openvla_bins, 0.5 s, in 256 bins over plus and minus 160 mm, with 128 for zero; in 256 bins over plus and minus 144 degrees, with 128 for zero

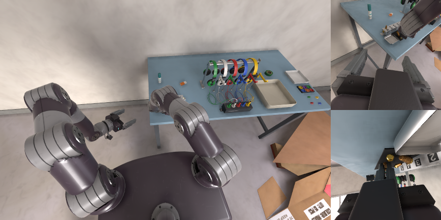R 71 -9 981, 65 6 76, -46 -76 46, 8. L -226 38 800, 58 -33 74, 75 57 -33, 94. Camera 844, 0 -54 -84

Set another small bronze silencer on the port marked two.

116 100 108 144 126 145 14 128 128 128 128 128 128 255
